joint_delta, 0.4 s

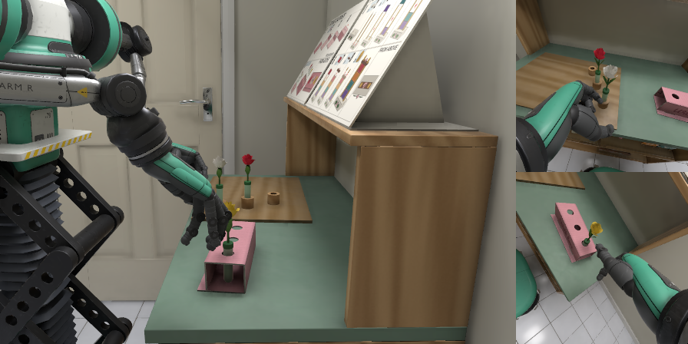R joints 2 76 -18 129 61 -56 12, 365 -251 901, -13 -8 -99, 84 53 -15, 0, tips 64 96 80, 21 63 125, -2 93 117, -13 90 122, -32 88 110. L joints -19 94 -46 139 -46 -46 173, 287 229 855, 32 -59 -74, -87 -49 1, 32, tips 15 -14 124, 15 -79 125, 6 -44 74, -10 -40 66, -21 -39 59. Torso joints 314. Base. Camera 504 -777 1136, -4 97 -24, 100 4 1

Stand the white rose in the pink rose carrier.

R502502499501502501501500t500500500i500500500m499499500r501501500l499503499 L834512185501503535496501t500501500i500500500m500500500r500500499l500500500 B500500500
